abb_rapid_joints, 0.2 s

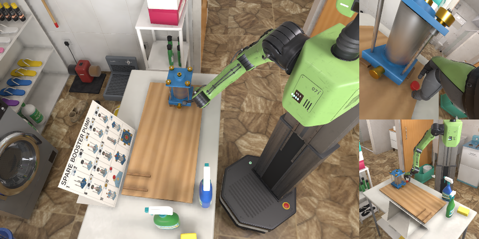R joints -24 35 94 -98 130, 186 -486 53, -7 -10 -99, -55 -83 12, 24, tips 15 19 125, 15 73 125, 7 43 74, -10 40 66. Torso joints 909. Base. Camera 647 214 1169, -23 -49 -84, -85 52 -7
MoveAbsJ [-23.6,35.3,93.9,-97.6,130.1], vmax, fine, tool0;
g_MoveTo 23.8;
Set_thumb [15.2,19.4,124.7];
Set_index [15.3,73.4,125.2];
Set_middle [6.5,43.2,74.3];
Set_ring [-9.7,40.1,65.7];
Set_torso [908.7];
Set_base [0.0,0.0,0.0];

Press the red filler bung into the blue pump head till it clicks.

MoveAbsJ [-20.9,33.7,89.7,-97.7,131.7], vmax, fine, tool0;
Set_thumb [15.4,19.4,124.7];
Set_index [15.4,72.8,125.3];
Set_middle [6.5,43.1,73.6];
Set_ring [-9.7,40.1,65.8];
